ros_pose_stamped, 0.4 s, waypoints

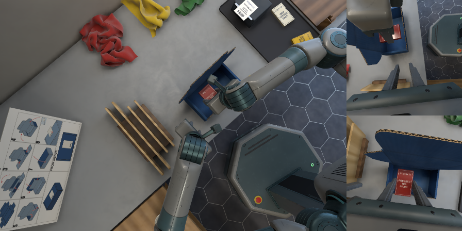R 561 241 875, 24 5 -97, 20 -98 0, 54. L 491 369 895, 18 -22 -96, -97 -20 -14, 34. Base. Camera 492 464 1858, 9 -6 -99, -52 -85 0
right_pose: {position: {x: 0.5609, y: 0.2407, z: 0.8746}, orientation: {x: -0.987, y: -0.100, z: -0.123, w: 0.014}}
right_gripper: {position: 0.0540}
left_pose: {position: {x: 0.4907, y: 0.3693, z: 0.8946}, orientation: {x: 0.761, y: -0.631, z: 0.144, w: 0.028}}
left_gripper: {position: 0.0343}
base: {forward: 0.0000, left: 0.0000, turn_left: 0.000}

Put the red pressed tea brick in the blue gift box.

right_pose: {position: {x: 0.5675, y: 0.2417, z: 0.8455}, orientation: {x: -0.987, y: -0.100, z: -0.121, w: 0.012}}
right_gripper: {position: 0.0392}
left_pose: {position: {x: 0.4906, y: 0.3695, z: 0.8945}, orientation: {x: 0.761, y: -0.631, z: 0.144, w: 0.028}}
base: {forward: 0.0000, left: 0.0001, turn_left: 0.000}
